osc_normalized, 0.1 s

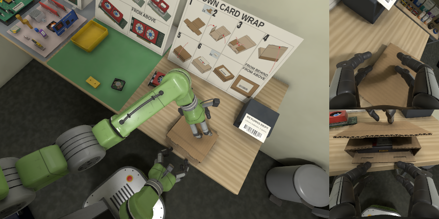R 402 10 -3, 78 14 -61, 18 -98 0, 56, tips 19 -36 147, 18 36 146, -18 36 147, -18 -36 147. L 561 29 58, 21 -51 -83, -69 -68 24, 56, tips 18 36 147, 18 -36 147, -18 -36 147, -18 34 147. Base. Camera 318 0 717, 24 25 -94, 76 -65 2

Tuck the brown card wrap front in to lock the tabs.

[0.001, 0.003, 0.001, 0.000, 0.000, 0.000, 0.11, 0.000, 0.000, 0.000, 0.000, 0.000, 0.000, 0.000, 0.000, 0.000, 0.000, 0.000, 0.000, 0.000, 0.000, 0.000, 0.000, 0.000, 0.000, 0.10, 0.000, 0.000, 0.000, 0.000, 0.000, 0.000, 0.000, 0.000, 0.000, 0.000, 0.000, 0.000, 0.000, 0.000, 0.000]
